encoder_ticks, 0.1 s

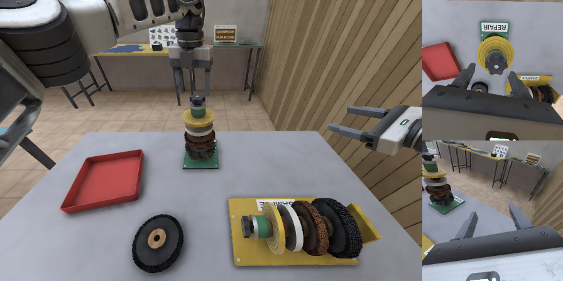R joints 69 102 -80 118 -29 11 -89, 465 -366 289, 86 43 -28, 51 -77 39, 70. L joints 111 1 -106 38 -65 97 -156, 572 54 324, 0 0 -100, -20 -98 0, 74. Torso joints 353. Base. Head 0 42. Camera 124 0 514, 75 0 -67, 0 -100 0
2837,3209,1133,3392,1721,2175,1038,70,3312,2055,837,2480,1312,3152,276,74,353,0,0,2048,2049,2523

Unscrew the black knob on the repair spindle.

2846,3207,1124,3390,1728,2178,1031,70,3311,2054,836,2480,1312,3150,291,74,353,0,0,2048,2048,2523
